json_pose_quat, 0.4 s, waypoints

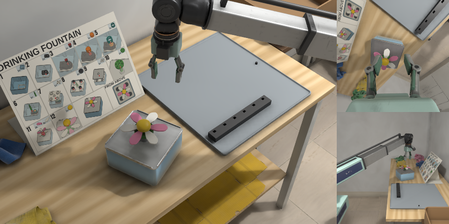R 707 -599 263, 0 0 -100, -59 81 0, 56. Base. Camera 1320 125 1109, -45 -52 -72, -76 65 0
{"arm": {"position": [0.707, -0.599, 0.263], "rotation": [0.002, -0.308, 0.951, 0.000], "gripper": 0.056}, "base": [0.000, 0.000, 0.000]}

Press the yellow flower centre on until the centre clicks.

{"arm": {"position": [0.659, -0.607, 0.275], "gripper": 0.096}}
